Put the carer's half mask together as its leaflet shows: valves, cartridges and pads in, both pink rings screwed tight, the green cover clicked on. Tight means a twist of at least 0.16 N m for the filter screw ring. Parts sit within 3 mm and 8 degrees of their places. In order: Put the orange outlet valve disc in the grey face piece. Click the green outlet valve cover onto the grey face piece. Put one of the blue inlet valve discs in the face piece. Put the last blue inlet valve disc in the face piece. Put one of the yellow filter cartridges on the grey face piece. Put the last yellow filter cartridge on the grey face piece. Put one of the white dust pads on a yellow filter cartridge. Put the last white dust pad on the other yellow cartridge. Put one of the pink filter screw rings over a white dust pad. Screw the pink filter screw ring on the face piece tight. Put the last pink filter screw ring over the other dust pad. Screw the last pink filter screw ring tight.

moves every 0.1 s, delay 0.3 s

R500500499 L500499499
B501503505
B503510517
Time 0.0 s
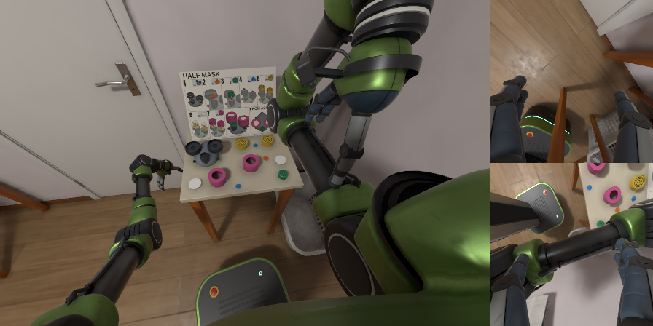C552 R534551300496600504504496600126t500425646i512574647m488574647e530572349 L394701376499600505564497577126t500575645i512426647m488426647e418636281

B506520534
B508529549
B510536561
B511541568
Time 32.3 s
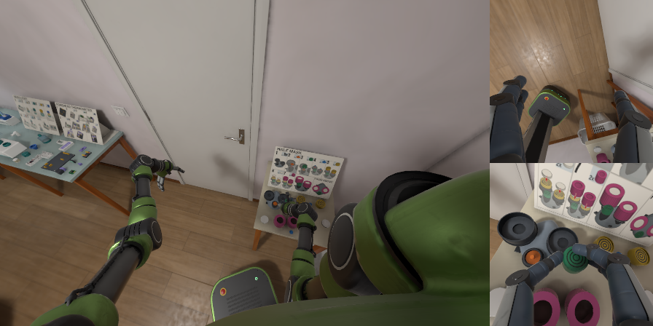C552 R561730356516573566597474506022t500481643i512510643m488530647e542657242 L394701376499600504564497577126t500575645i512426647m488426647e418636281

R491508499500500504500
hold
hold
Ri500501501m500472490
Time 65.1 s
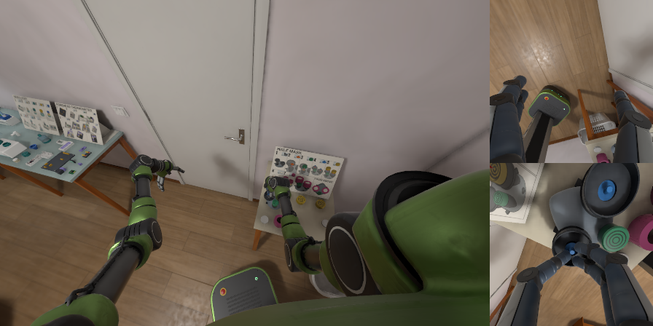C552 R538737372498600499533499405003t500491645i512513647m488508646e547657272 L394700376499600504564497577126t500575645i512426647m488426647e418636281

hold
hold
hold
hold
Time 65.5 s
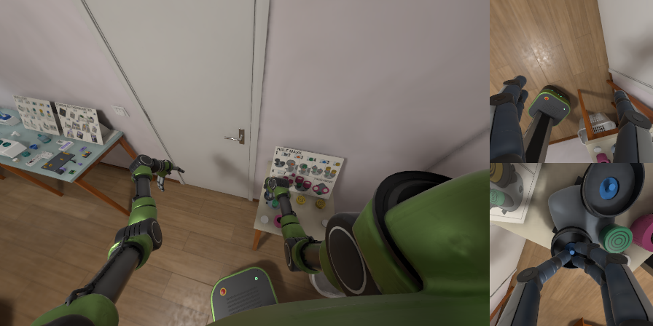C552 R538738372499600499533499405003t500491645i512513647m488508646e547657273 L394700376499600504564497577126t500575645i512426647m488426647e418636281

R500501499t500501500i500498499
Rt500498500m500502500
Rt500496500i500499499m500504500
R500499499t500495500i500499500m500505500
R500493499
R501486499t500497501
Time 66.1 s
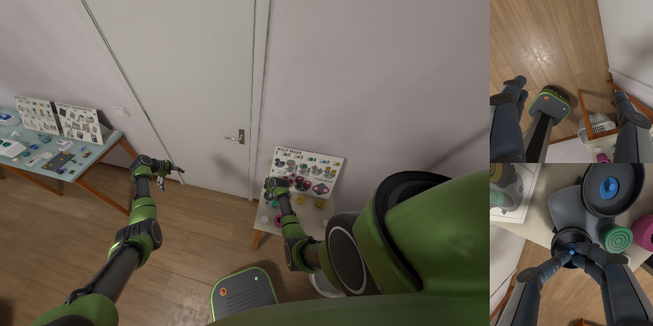C552 R538738372499600499533499405003t500491645i512513647m488508646e547657273 L394701376499600504564497577126t500575645i512426647m488426647e418636281

R504479500
R506476500
R507478501t500501500i500501500
R507483501
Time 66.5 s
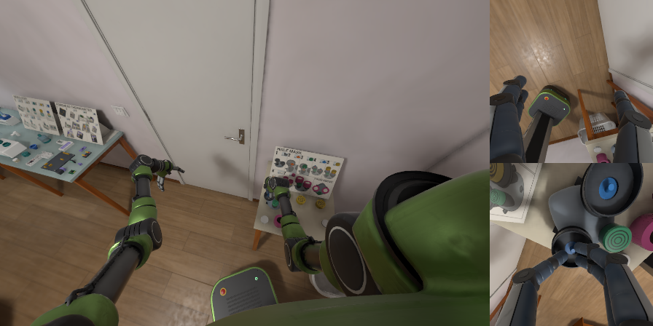C552 R538737372498600499533499406010t500486645i512513647m488513646e547657272 L394701376499600504564497577126t500575645i512426647m488426647e418636280

R505490501
R503495500
hold
hold
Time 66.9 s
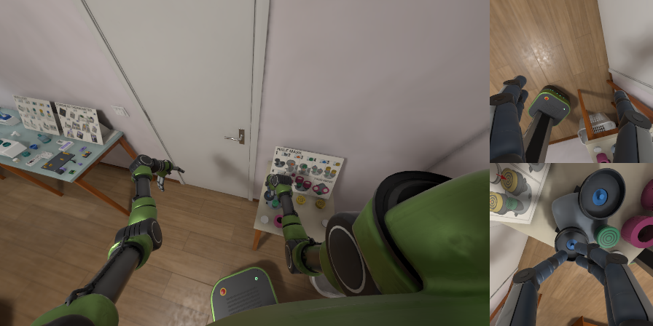C552 R539730372498600499533500405010t500486646i512513647m488513646e547657271 L394700376499600504564497577126t500575645i512426647m488426647e418636281

hold
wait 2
R511500497502498497500t500492500i500508500m500508500
R523501495503495494500t500483500i500516500m500516500
R541503492506492489500t500476500i500523500m500523500
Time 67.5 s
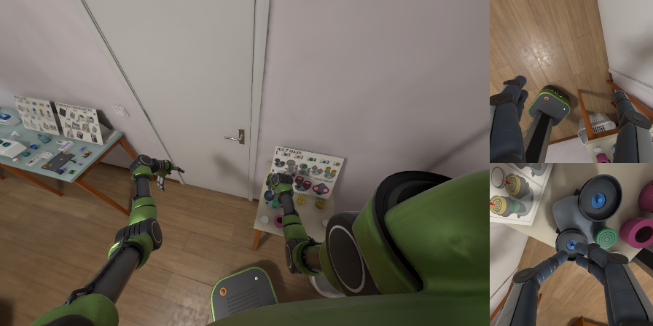C552 R540729372498600499533499405010t500486646i512513647m488513646e547657271 L394700376499600504564497577126t500575645i512426647m488426647e418636281

R556504490508489485500t500479500i500521500m500522500
R565505488509487482500
R570504488510485481500
R571505487510485481500
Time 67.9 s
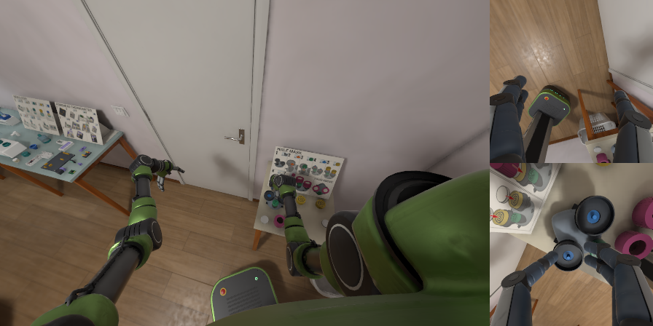C552 R548730371505600503538500407046t500467646i512531647m488530647e548658269 L394701376499600504564497577126t500575645i512426647m488426647e418636280

R571505487510485481500m500501500
R571506487510485481500
R572506487510485480500
R572506486510485480500
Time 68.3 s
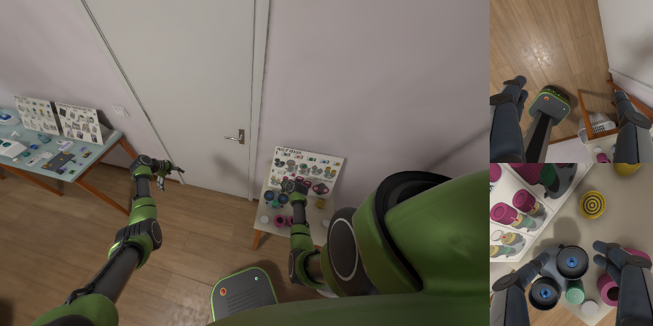C552 R572732368525595517553501415065t500458646i512540647m488541647e548658261 L394700376499600504564497577126t500575645i512426647m488426647e418636281

R572506487510486480500
R571505487510486481500
R569506488510486481500
R564507488509487482500
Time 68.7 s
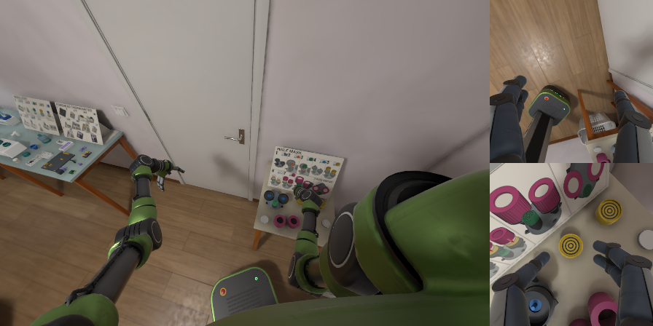C552 R592733364538587530565498424065t500458646i512540647m488541647e548658259 L394700376499600504564497577126t500575645i512426647m488426647e418636281

R556509490508489484500
R540511492506492489500
R524512495504495493500
R510509497
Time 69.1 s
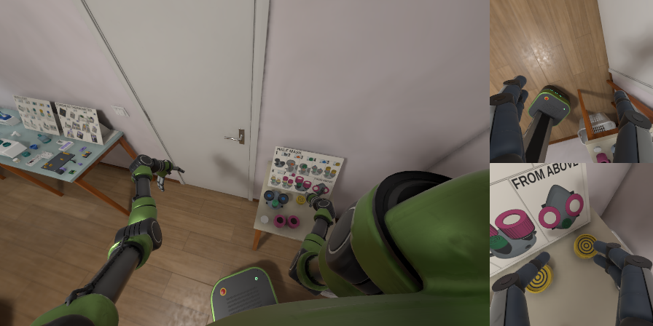C552 R616736361549574546575491434065t500458646i512540647m488541647e551658262 L394700376499600504564497577126t500575645i512426647m488426647e418636281

hold
hold
R500500499
hold
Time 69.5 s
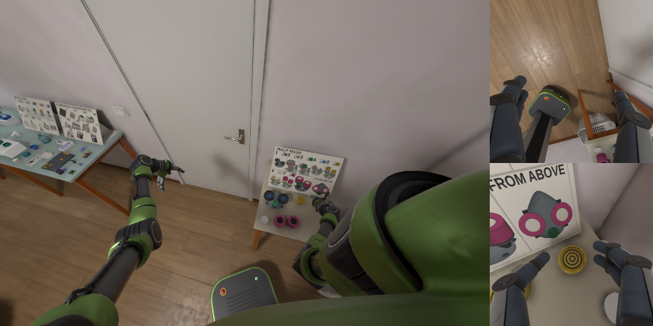C552 R621739360552569550577488437065t500458646i512540647m488541647e554658264 L394700376499600504564497577126t500575645i512426647m488426647e417636281

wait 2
R503509501
R505518503
R506525503
R505525503499500501500
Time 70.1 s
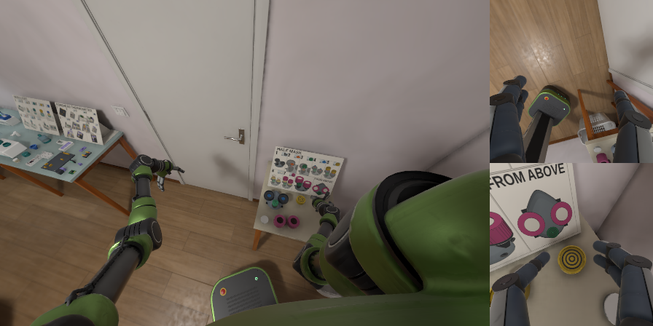C552 R622739360552569550577488437065t500458646i512540647m488541647e554658265 L394700376499600504564497577126t500575645i512426647m488426647e418636281

R503522501
R502518500
R500512499
R500506499
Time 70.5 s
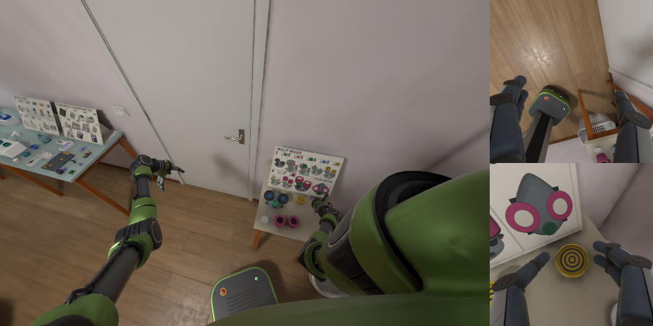C552 R623747361551570550577488437065t500458646i512540647m488541647e560657271 L394700376499600504564497577126t500575645i512426647m488426647e417636281

hold
hold
hold
Rt500504500i500496500m500496500
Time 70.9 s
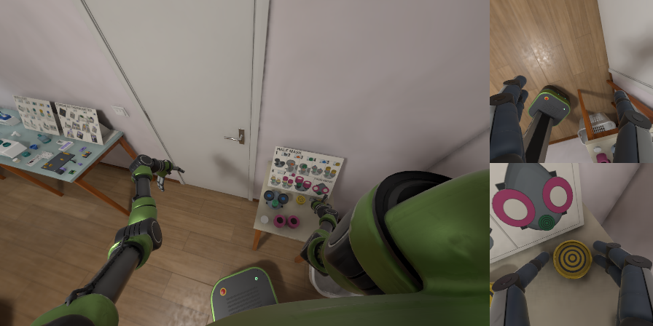C552 R623751361551570550577488437065t500458646i512540647m488541647e562656273 L394700376499600504564497577126t500575645i512426647m488426647e417636281

Rt500505500i500495500m500495500
Ri500495500m500495500
Rt500505500i500495500m500495500
Rt500504500i500496500m500495500
Rt500504499i500497499m500497500
Rt500507498i500496499m500495499
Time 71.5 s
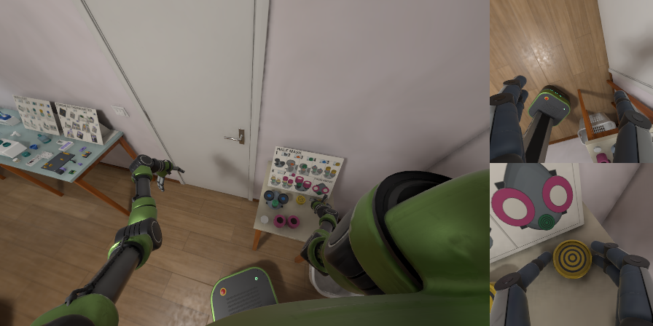C552 R624751361551570550577488437057t500462646i512536647m488537647e562656273 L394700376499600504564497577126t500575645i512426647m488426647e417636281

Ri500496499
R499497499t500507499i500496500m500493499
R498488499i500497500m500491499
R493478499501498500500
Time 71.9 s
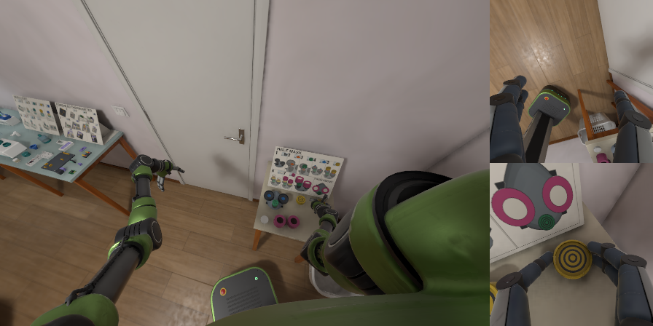C552 R624751361551570550577488437050t500466645i512531646m488536647e562656273 L394700376499600504564497577126t500575645i512426647m488426647e418636281

R478470500501492500500
R460468501500485500500t500504499m500492499
R444471501500480500500m500493500
R435474502500477500500t500503500i500501500
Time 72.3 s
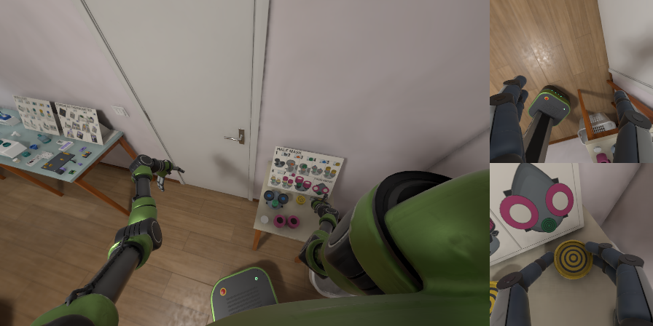C552 R622747361551570550578488438048t500467645i512528646m488536647e560656271 L394700376499600504564497577126t500575645i512426647m488426647e417636281

R432477502500475500500m500493499
R430478503501474500500
R430479503501474500500
R430479503501474500500
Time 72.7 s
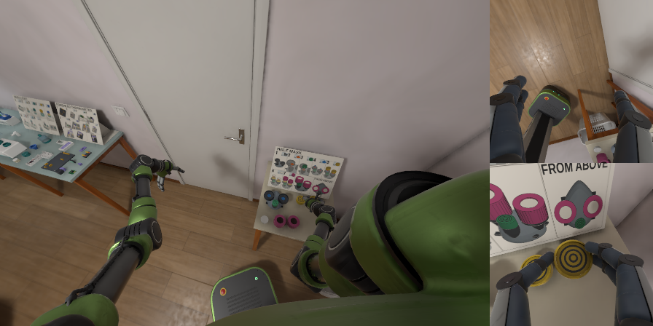C552 R606738363539570560589488455049t500467645i512528646m488536647e552658263 L394700376499600504564497577126t500575645i512426647m488426647e418636281

R432480503500474500500
R434481503500475500500
R439485503500477501500t500505499i500499500m500493499
R447489503500480501500
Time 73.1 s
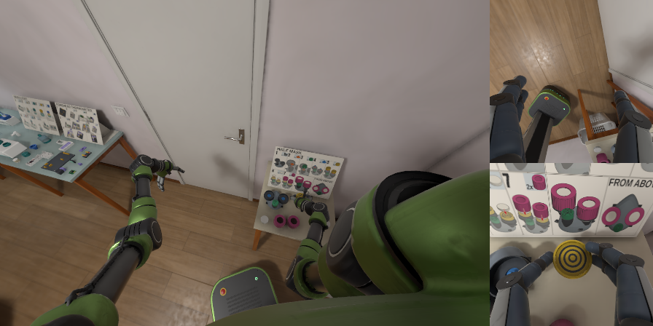C552 R584732364522570568597488481049t500466646i512529646m488535647e546658256 L394700376499600504564497577126t500575645i512426647m488426647e418636281

R462497502501485501500
R478504501m500494499
R490506500
Ri500501500
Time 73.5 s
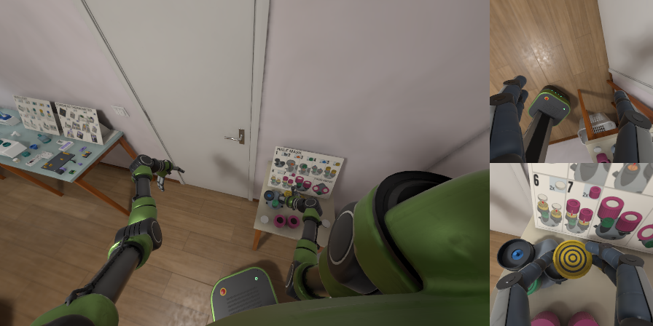C552 R565727366505570571599488504049t500466645i512529646m488535647e545658252 L394700376499600504564497577126t500575645i512426647m488426647e418636281

Rt500504499m500494499
hold
Rm500493499
Rt500505500i500499500m500492499
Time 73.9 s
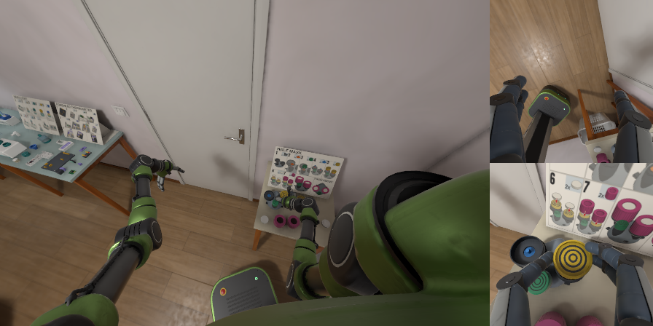C552 R561729366501569572599488510049t500467645i512529646m488536647e545658253 L394700376499600504564497577126t500575645i512426647m488426647e418636281

Ri500498500m500491499
Rt500506500
Rt500506499m500492499
Rt500504499i500501500m500493499
Rt500503499m500494499
Rt500502499i500502500m500495499
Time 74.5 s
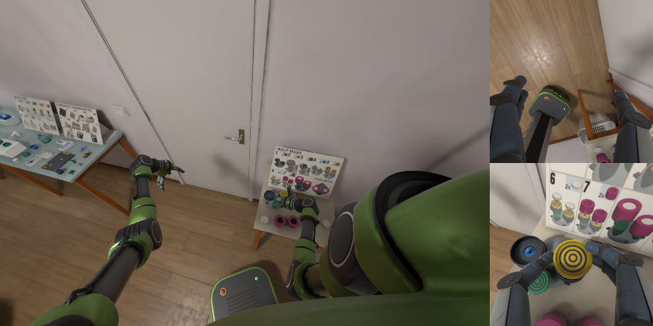C552 R561729366501569572599488510048t500467646i512528646m488536647e545658253 L394701376499600504564497577126t500575645i512426647m488426647e418636281

R500500499i500502500
R499506498501500498500t500504500i500501500m500493499
R498512497501500497500t500507499i500498500m500492499
R498517497501500497500
R499517498m500491499
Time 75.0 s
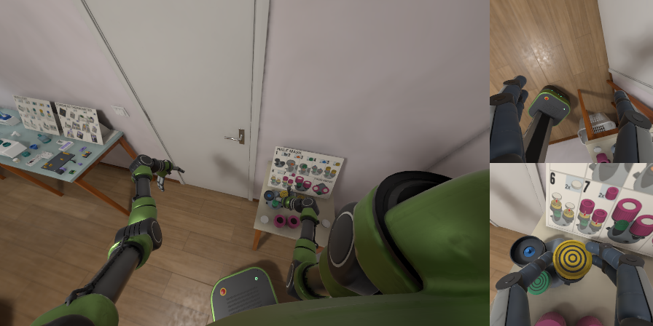C552 R561729366501569572599488510050t500466645i512529646m488535647e546658253 L394700376499600504564497577126t500575645i512426647m488426647e418636281

R500512499m500492499
Rt500504500m500493499
Rt500503500i500501500m500494499
Ri500502500
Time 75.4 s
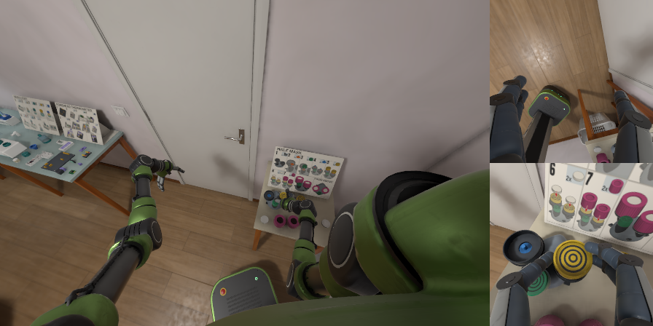C552 R560734366503569573598485509048t500467645i512528646m488536647e546658253 L394700376499600504564497577126t500575645i512426647m488426647e418636281

Rm500495499
Rt500503499
Rt500504499m500493499
Rt500505499i500499500m500492499
R500499499t500506499i500498500m500491499
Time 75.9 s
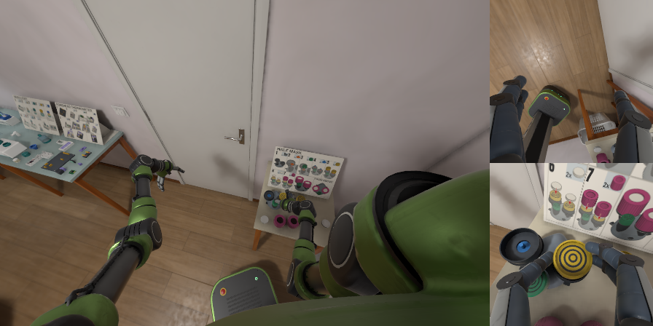C552 R560735366503569573598485509049t500466645i512529646m488536646e546658254 L394701376499600504564497577126t500575645i512426647m488426647e418636281

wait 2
R500500499t500503500m500495500
Rt500499500i500501500m500501500
Rt500498500i500503500m500501500
R500497499t500497500i500504500m500503500
R500488499t500496500i500505500m500503500
R503478499t500493500i500510500m500507500
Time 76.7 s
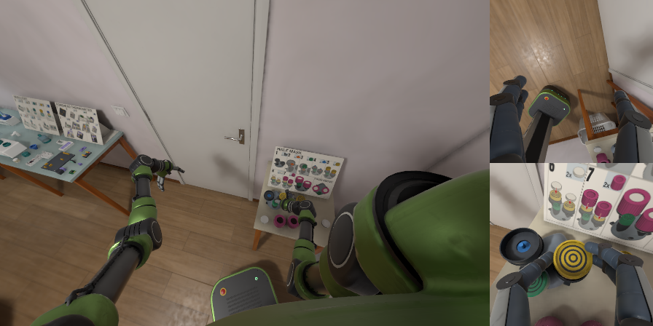C552 R560735366503569573598485509049t500466645i512528646m488536647e546658254 L394700376499600504564497577126t500575645i512426647m488426647e418636281

R515473500500506500500i500510500m500504500
R531474501500512501500m500501500
R546486501499519502500
R557499502499523502500
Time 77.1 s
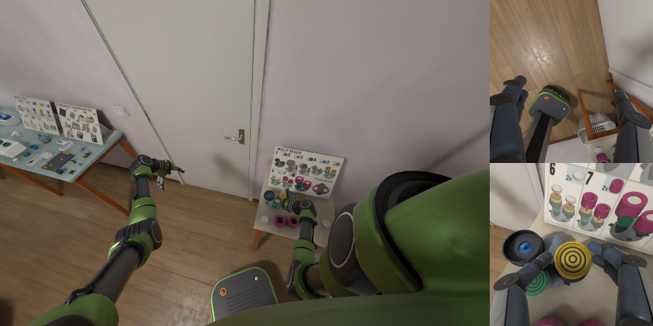C552 R560733366503569573598485510058t500462645i512534646m488540647e546658253 L394701376499600504564497577126t500575645i512426647m488426647e418636281

R560511503498525502500
R558518503499524501500
R548523502499520501500
R536526500499515501500
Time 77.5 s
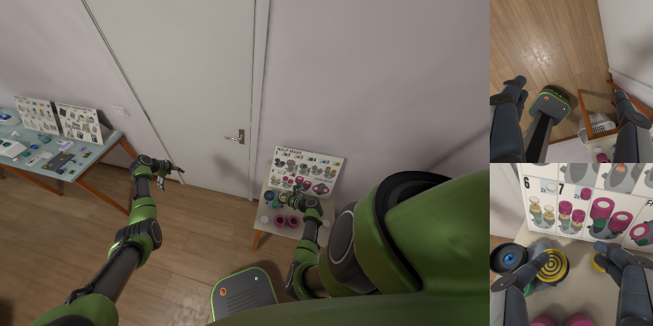C552 R572727366513569571599487494066t500458645i512541646m488542647e545658253 L394700376499600505564497577126t500575645i512426647m488426647e418636281

R522524499499510500500
R511520499
R505513499
hold
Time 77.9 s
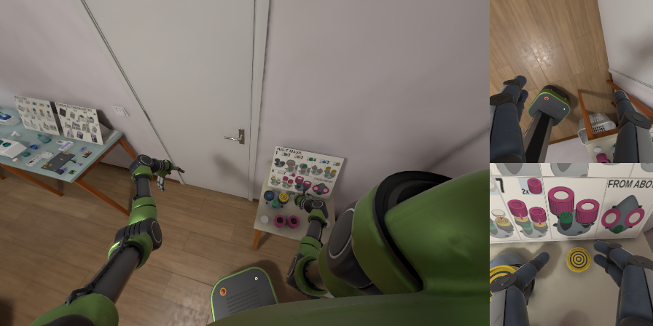C552 R588734367528571565595489472066t500458645i512541646m488542647e548658258 L394700376499600504564497577126t500575645i512426647m488426647e418636281

R500503498500500500500
R500500499
hold
hold
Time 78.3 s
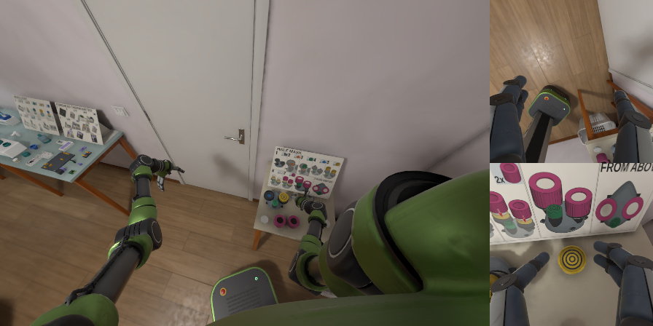C552 R591739367531571563594488468066t500458645i512541646m488542647e550658261 L394700376499600504564497577126t500575645i512426647m488426647e418636281

hold
R502508502
R503517504
R504524505501500500500
R503524503
R502522501
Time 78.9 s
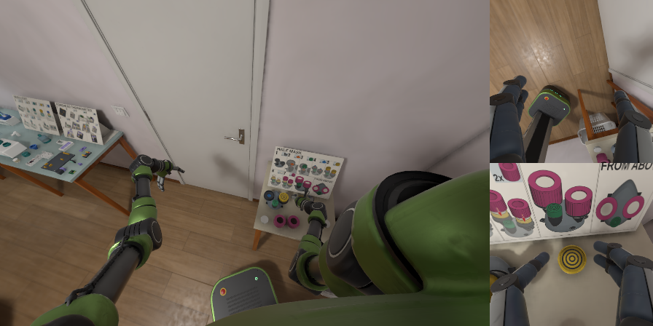C552 R592741367531571563594488468066t500458645i512541646m488542647e551658263 L394700376499600504564497577126t500575645i512426647m488426647e418636281

R501518499
hold
R500505499
hold
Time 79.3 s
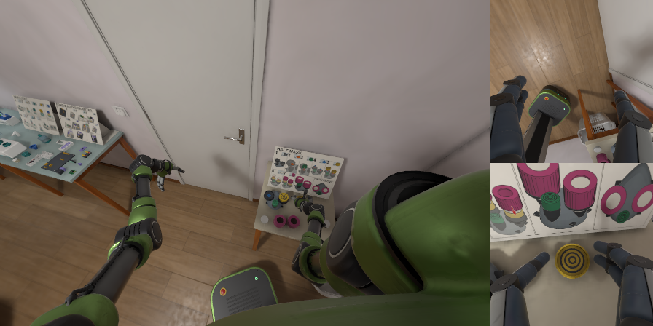C552 R593748368531571564594489468066t500458645i512541646m488542647e554658267 L394700376499600504564497577126t500575645i512426647m488426647e418636281

hold
hold
Rt500504501i500496501m500496500
Rt500505501i500495501m500495500
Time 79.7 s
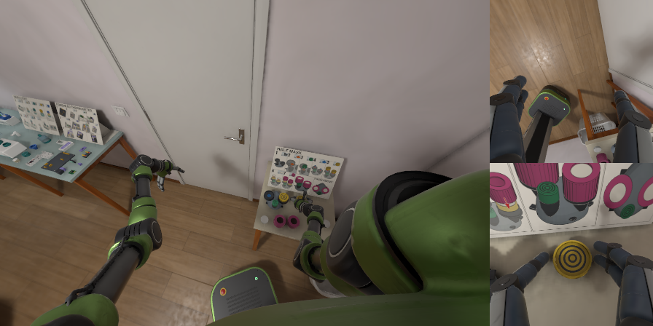C552 R593750369531571564594488468066t500458645i512541646m488542647e555657269 L394700376499600504564497577126t500575645i512426647m488426647e418636281

Rt500505500i500495500m500495500
Rt500505500i500495500m500495500
Rt500505500i500495500m500495500
Rt500503500i500498500m500498500
Rt500506498i500496499m500495499
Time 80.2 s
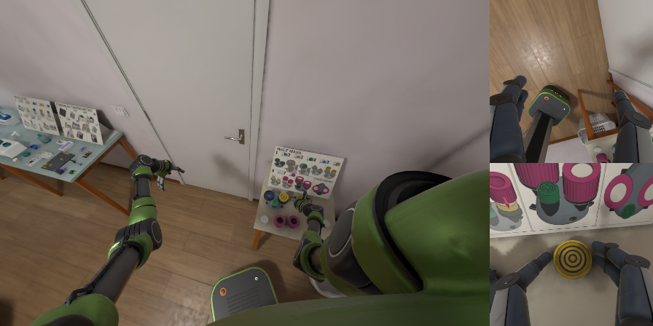C552 R593750369531571564594488468058t500462646i512537647m488538647e555657269 L394700376499600504564497577126t500575645i512426647m488426647e418636281

Rt500506498
R500498499t500507499i500495500m500492499
R500488499i500497500
R500476499m500491499
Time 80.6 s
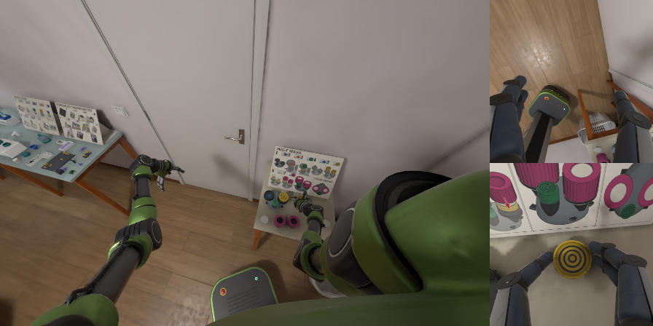C552 R593750369531571564594488468051t500466645i512532646m488536647e555657269 L394700376499600504564497577126t500575645i512426647m488426647e418636281

R500461499i500498500
R498450498t500504499i500499500m500493499
R493442499500498500500i500501500
R485442499500494500500t500502499m500494499
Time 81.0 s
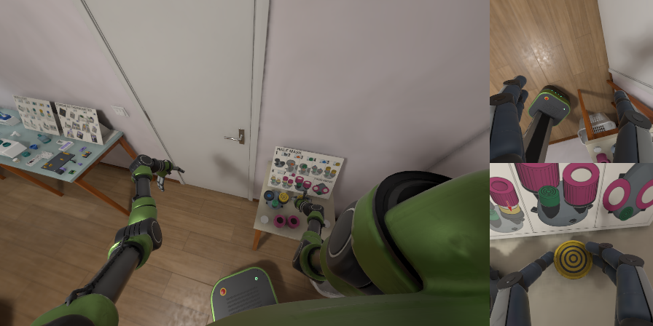C552 R593748369531571564594488468048t500467645i512529646m488536647e554658267 L394700376499600504564497577126t500575645i512426647m488426647e418636281

R469451500500488500500t500502500i500502500m500495499
R454465500500482500500t500503500m500493499
R441480501500478500500t500506499i500499500m500492499
R434492502501475500500t500507499i500498500m500492499
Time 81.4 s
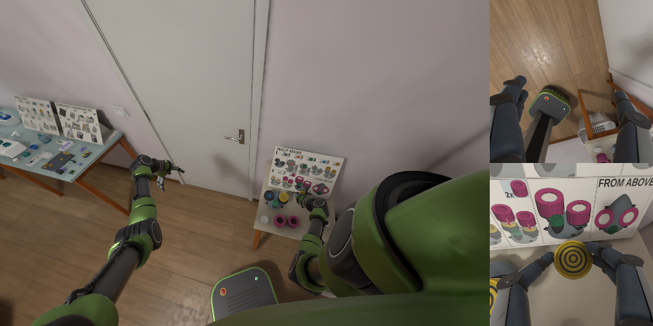C552 R591732369529571564595489470049t500467645i512529646m488536647e549658259 L394700376499600504564497577126t500575645i512426647m488426647e418636281

R430499502501473500500
R429502502501473500500m500491499
R431504502500473501500t500505499m500493499
R434505502500474501500t500504499i500501500
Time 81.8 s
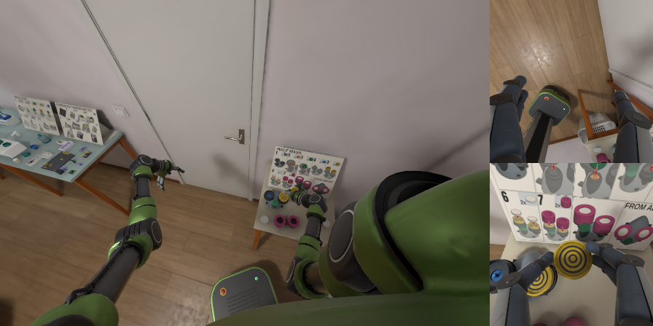C552 R572723370513571569599488493048t500467645i512528646m488536647e546658255 L394701376499600504564497577126t500575645i512426647m488426647e418636281

R440506502500477501500t500503500i500502500m500494499
R449508501500480500500t500502500
R464510501500486500500t500503500
R479512500t500506499i500499500m500492499
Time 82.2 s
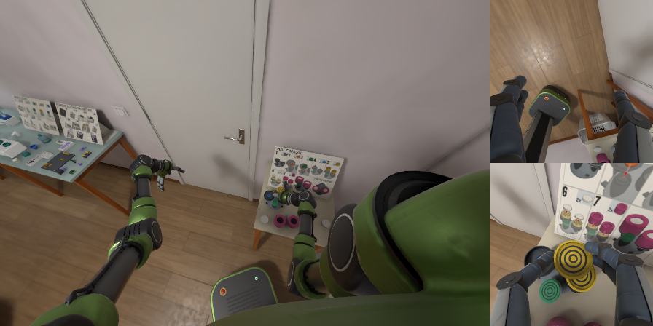C552 R550725371494571570597488521048t500467645i512528646m488536647e547658256 L394700376499600504564497577126t500575645i512426647m488426647e418636281

R491509499t500507499i500498500
hold
R500501499500499501500
R500500499t500505499i500501500m500493499
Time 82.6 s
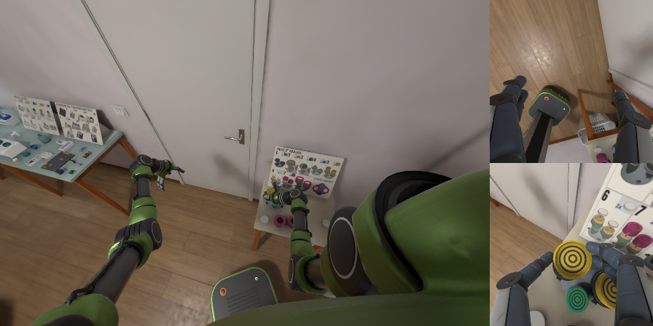C552 R539728371484571569593488534049t500466646i512529646m488536647e548658259 L394701376499600504564497577126t500575645i512426647m488426647e418636281

Rt500503499m500494499
Ri500502500
Rt500502500i500502500m500495500
Rt500505500i500500499m500492499
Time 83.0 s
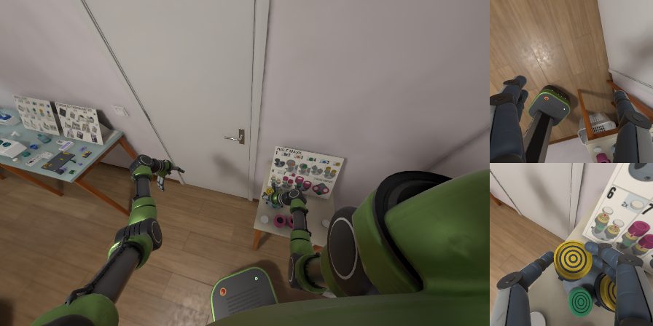C552 R538729371482571568593489536048t500467645i512528646m488536647e548658260 L394700376499600504564497577126t500575645i512426647m488426647e418636281

Rt500506499i500498500m500491499
Rt500507499
hold
Rt500505499m500493499
R500500499t500503499i500502500m500494499
R500505499501500498500m500495499
R500511499501500497500t500502500i500503500
R499515498501500497500t500504500i500501500m500493499
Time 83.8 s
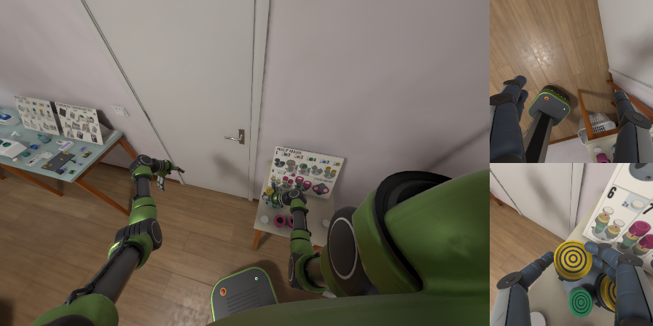C552 R538729371482571568593489536048t500467645i512528646m488536647e548658260 L394700376499600504564497577126t500575645i512426647m488426647e418636281

R499516498t500506499i500498500m500491499
R500511498t500507499
hold
R501502499t500506499m500492499
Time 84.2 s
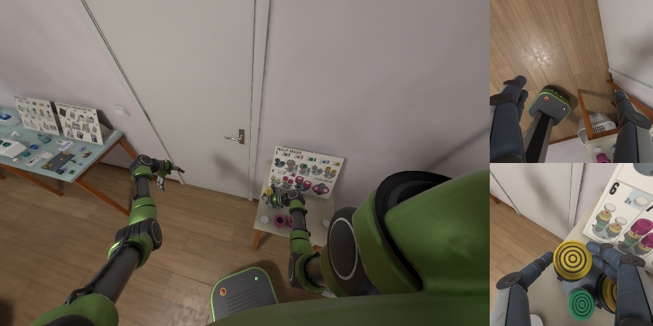C552 R538733371484571569592486536049t500466645i512530646m488536647e548658260 L394700376499600504564497577126t500575645i512426647m488426647e418636281

Rt500505499m500493499
Rt500503499i500501500
Rt500502500i500502500m500494499
R500499499
